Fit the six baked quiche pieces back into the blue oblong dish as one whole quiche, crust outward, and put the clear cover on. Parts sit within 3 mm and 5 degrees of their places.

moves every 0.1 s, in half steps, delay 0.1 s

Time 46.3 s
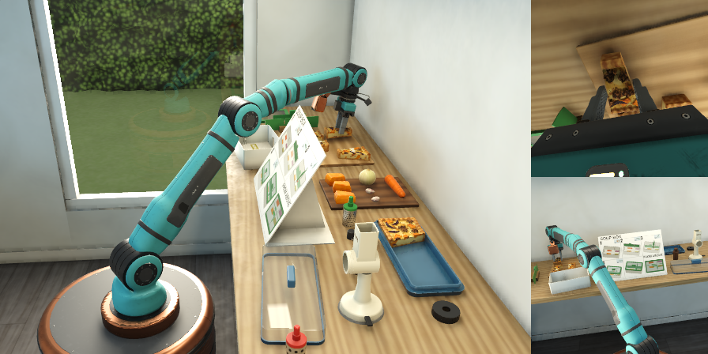C525 R578678739483598497514500401045

R454394417500568500500
R451396393500582500500
R457406373500590500500
R463418360500592500500
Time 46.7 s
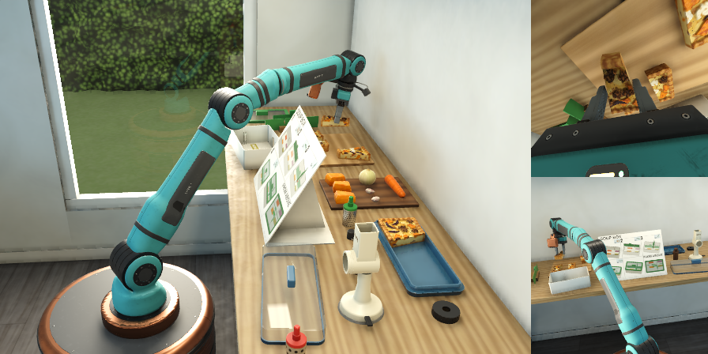C525 R572663727483598503481500402044

R475432349500594500500
R486446343500594500500
R501460338501594498500
R514474337500594500500
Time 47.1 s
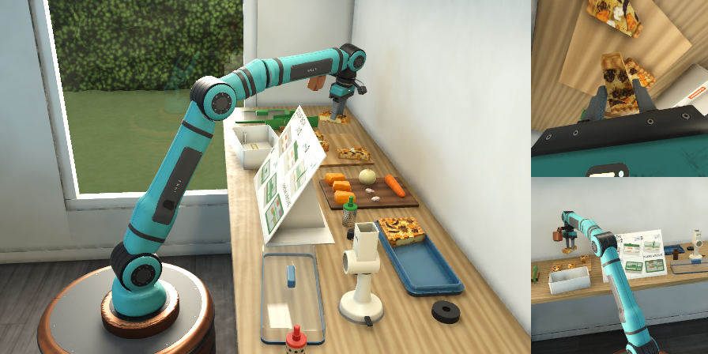C525 R569653705486598511436500423044

R533490340500592500500
R550504351500590500500
R563514379500578500500
R563518412500564500500
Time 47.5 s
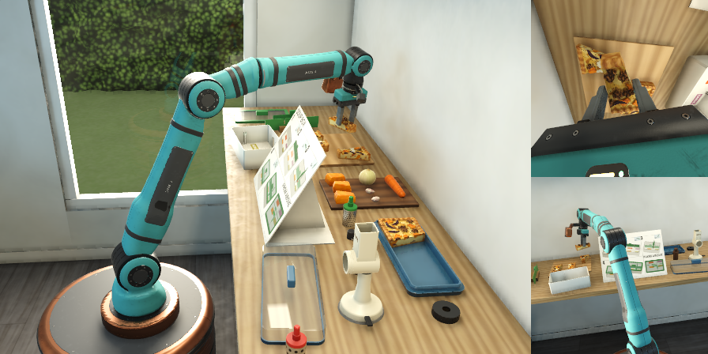C525 R574652681493598516408500461044

R549512448499542497500
hold
hold
hold
